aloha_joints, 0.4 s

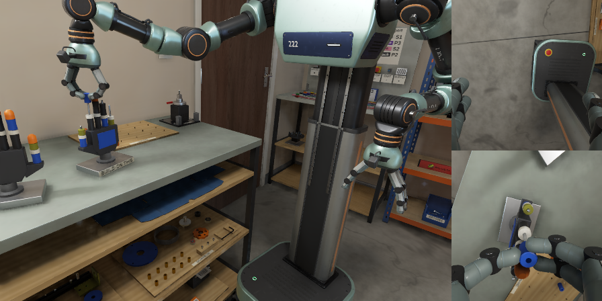R joints 62 10 47 1 -107 42, 677 -350 1071, 3 -8 -100, 64 -76 8, 7, tips 0 -14 129, 12 7 130, -12 13 131. L joints -53 15 141 9 -88 102, 151 262 861, 0 0 -100, 0 -100 0, 126, tips 0 75 145, 12 -74 147, -12 -74 147. Torso joints 801. Base. Camera 897 479 1226, -63 -69 -36, -75 66 4
[-0.922, 0.263, 2.465, 0.158, -1.528, 1.775, 1.00, 0.000, 0.075, 0.145, 0.012, -0.074, 0.147, -0.012, -0.074, 0.147, 1.082, 0.171, 0.825, 0.010, -1.871, 0.728, 0.06, 0.000, -0.014, 0.129, 0.012, 0.007, 0.130, -0.012, 0.013, 0.131, 0.801, 0.000, 0.000, 0.000]

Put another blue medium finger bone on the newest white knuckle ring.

[-0.922, 0.263, 2.465, 0.157, -1.528, 1.774, 1.00, 0.000, 0.075, 0.145, 0.012, -0.074, 0.147, -0.012, -0.074, 0.147, 1.074, 0.171, 0.822, 0.011, -1.861, 0.730, 0.00, 0.000, -0.006, 0.125, 0.012, 0.007, 0.131, -0.012, 0.001, 0.124, 0.801, 0.000, 0.000, 0.000]
